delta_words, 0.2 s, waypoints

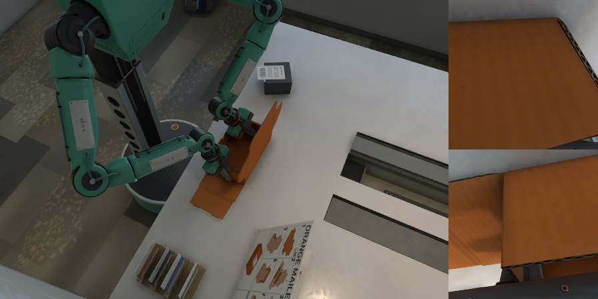R -19 1200 587, 43 87 -24, 48 0 88, 2. L 87 1197 768, 64 76 -7, 48 -34 81, 0. Base. Camera 1218, -3 86 51, 100 3 0

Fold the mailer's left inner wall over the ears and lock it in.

R left 1 down 14 near 2 tipaway 0 close 2 L right 5 down 9 away 1 tipnear 1 ccw 1 tipright 2 open 1 B500500500
